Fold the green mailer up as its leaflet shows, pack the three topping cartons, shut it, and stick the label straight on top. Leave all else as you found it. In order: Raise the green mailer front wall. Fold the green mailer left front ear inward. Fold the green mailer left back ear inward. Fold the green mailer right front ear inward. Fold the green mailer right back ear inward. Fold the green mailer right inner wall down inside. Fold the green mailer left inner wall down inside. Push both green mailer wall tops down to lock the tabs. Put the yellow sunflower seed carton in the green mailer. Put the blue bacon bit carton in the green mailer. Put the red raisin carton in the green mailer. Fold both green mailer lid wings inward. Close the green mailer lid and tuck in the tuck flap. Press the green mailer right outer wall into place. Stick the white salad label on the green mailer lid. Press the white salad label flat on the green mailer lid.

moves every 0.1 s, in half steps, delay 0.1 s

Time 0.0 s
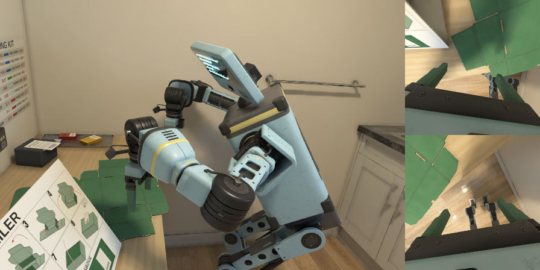C521 R478622531501600500520500598110e500577605 L465624430501600501521499598110e520587380

hold
R500496500 L500496500
R500486500e499500499 L500486500e497496500
R500472500e497496497 L500472503e497488500
R500462500e498486496 L501462501e494482500
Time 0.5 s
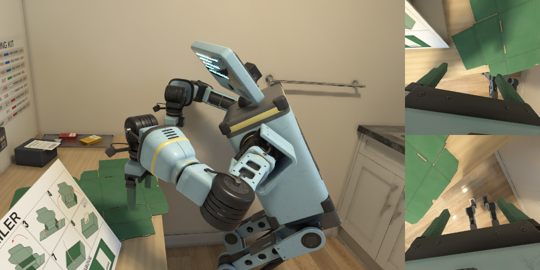C521 R478619531501600500520500598110e500576605 L465620430500600501521499598110e520586380

R501456499e501478496 L500458500501500501500e496478502
R500460500501500501500e501476496 L500462500e499476501
R500470500e503478497 L500470500e497476500
R500472500e504476498 L500472500e497476500
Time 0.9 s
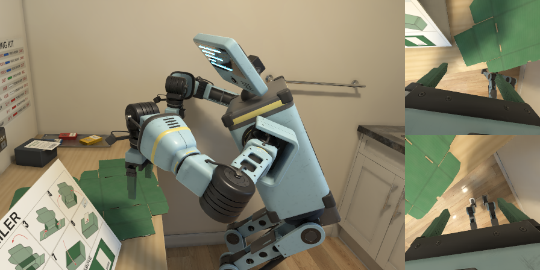C521 R479610531500600500520500598110e500571603 L465612430500600501521499598110e519580381

R500468500e504474498 L500468500e497474500
R500466500e504474498 L500466500e497472500
R500466500e504472498 L500466500e497472500
R500468500e507472498 L500468500e499472501
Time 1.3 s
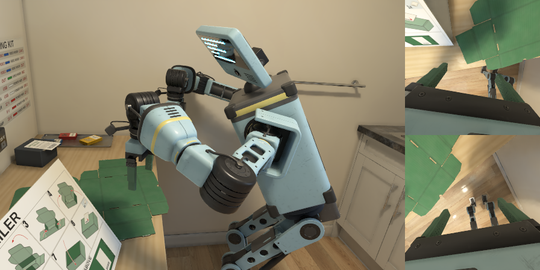C521 R479603531500600500520500598110e501565603 L465604430500600501520499598110e519574381

R500470500e507472498 L500468500e500474500
R500466500499500501500e507468498 L500466500e499472501
R500464500e507466498 L500466500e501470501
R500464500e508466497 L500464500e501470501
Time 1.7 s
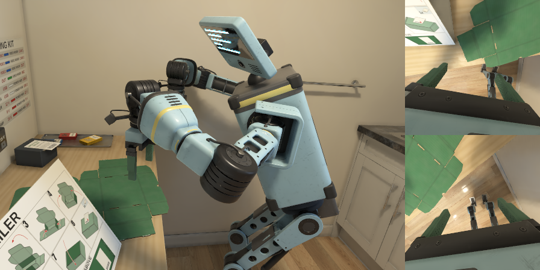C521 R479595531499600500520500598110e502558603 L465597430500600501521499598110e519568381

R500460500e510460495 L500462500e501466501
R500460500e511458497 L501460501e503462503
R500460500e512458495 L501458501e502462504
R500466500e514460494 L500466500e502466504
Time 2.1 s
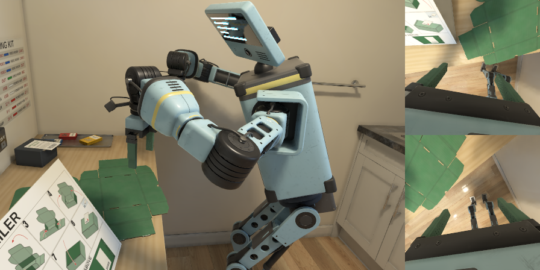C521 R479587531499600500520501598110e504551602 L465588430499600501521499598110e519562382

R500476500501500499500e515466495 L499478501e504470504
L499492501501500499500e503488503
R499504501500500497500 L499502499500500497500e497504503
hold
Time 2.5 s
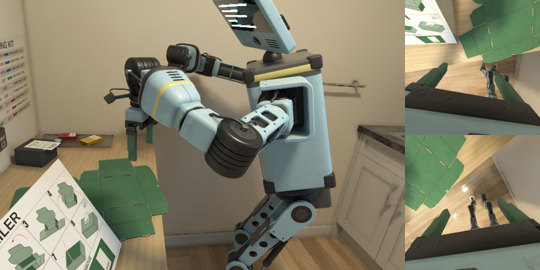C521 R479584531501600500520500598110e507545601 L465585430501600501520499598110e519557383

L499496501
hold
hold
B501501504
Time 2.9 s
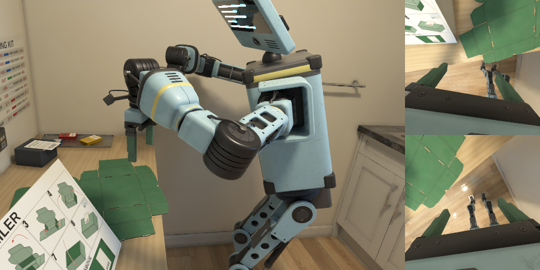C521 R479584531501600500520500598110e507545601 L465585430501600501521499598110e519557383

B504504516
B508509532
B512514547
B514517558
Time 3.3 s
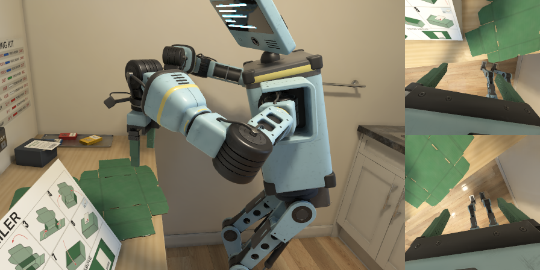C521 R474583519501600500511500599110e495545591 L470585417501600500512500599110e527557375

B514517562
B514516559
B512514550
B509510536
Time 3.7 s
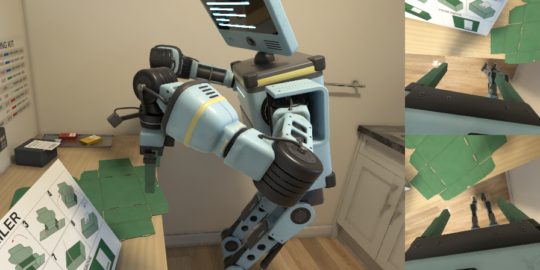C521 R467583493501600500493500600110e476545568 L481585391500600501494499600110e546557361

B505505519
R501498501499500501500
R502498504
hold
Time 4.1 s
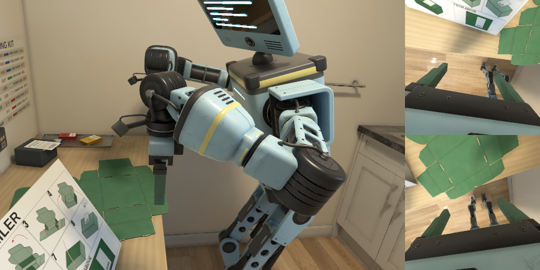C521 R467583488501600500490500599110e473545563 L484585387501600501491499600110e550557359

hold
hold
hold
hold
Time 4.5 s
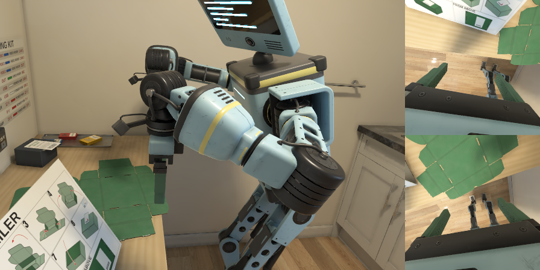C521 R467583488501600500490500599110e473545563 L484585387501600501491499600110e550557359

R503500500499500499460 L500500500500500500460
R516502488492504488460e500500506 L500500500500500500460
R530504478483508477460e499502510 L500500500500500500460
R535502475481512473460e498512511 L500500500500500500460
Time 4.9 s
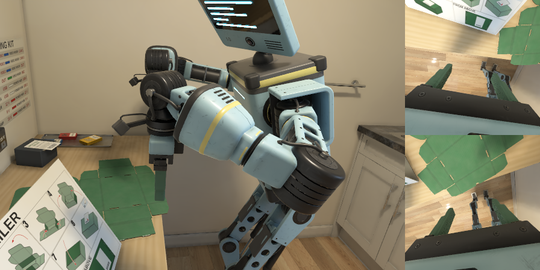C521 R470584485509599493493507599072e473545564 L484585387501600501491499600076e550557359

R538500475481512470460 L500500500500500500460
R535494475481512470460 L500498500500500500460
R533492475483512471460 L500498500500500500460
R533488475484512470472 L500500500500500500460
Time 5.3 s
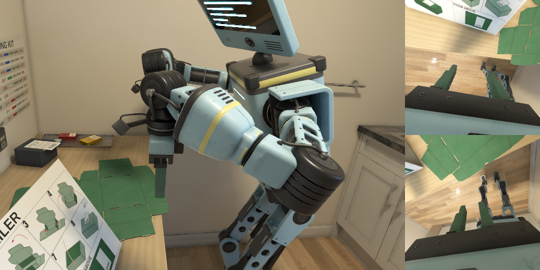C521 R478583480530593478506521598014e472551566 L484585387501600501491499600065e549557359

R531484477484512470500 L500502500500500500460
R530482478484512470500 L500500500500500500460
R529480480484512470500e503540503 L500500500500500500464
R524476482487512470500e504540501
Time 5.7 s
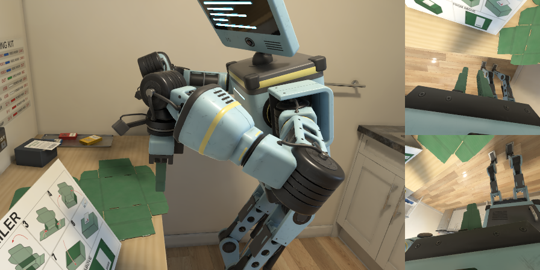C521 R485579475547581464521529593000e473559567 L484585387501600501491499600007e549557359

R523474483488512468500e503534503
R520472483488512468500
R517468483487512470500
R513466485488512468500
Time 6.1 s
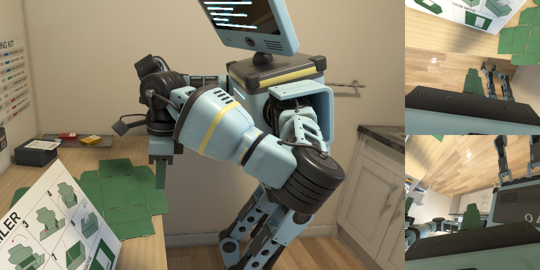C521 R489572471561564452536531588000e473565567 L484585387501600501491499600000e549557359

R511466488490512467500
R508464488490512467500
R506464490491512468500
R504462490491512468500
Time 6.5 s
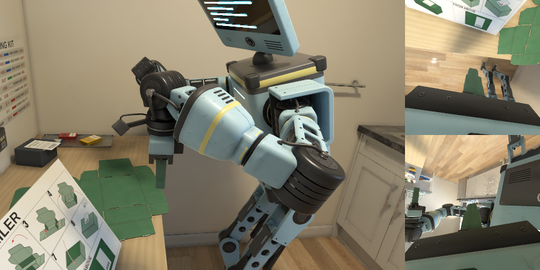C521 R491564469570543442552526582000e474571568 L484585387501600501491499600000e550557359

R500462492491510468500
R495460493492510466500
R494458495492510466500
R493458496492510466500
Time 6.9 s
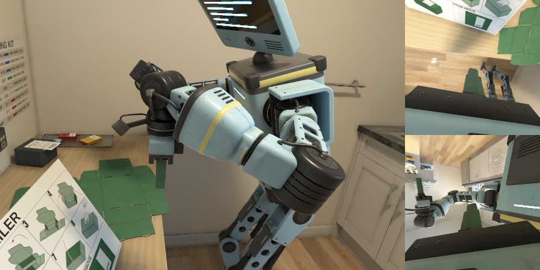C521 R490555467573521435563516576000e476577568 L484585387501600501491499600000e550557359

R490460496494510465500
R484462497494510465500
R479462497494510465500
R476462497495510466500
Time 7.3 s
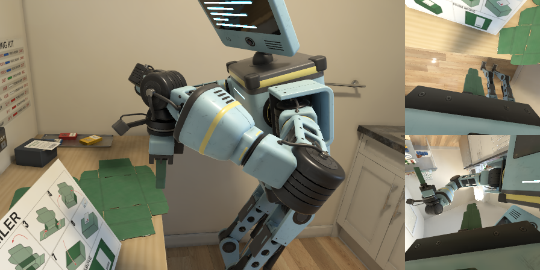C521 R487546467570499429571501570000e477582568 L484585387501600501491499600000e550557359

R473462494495510466500e503510503
R467464495495510466500e504510501
R463466496495512466500
R463468496495512466500
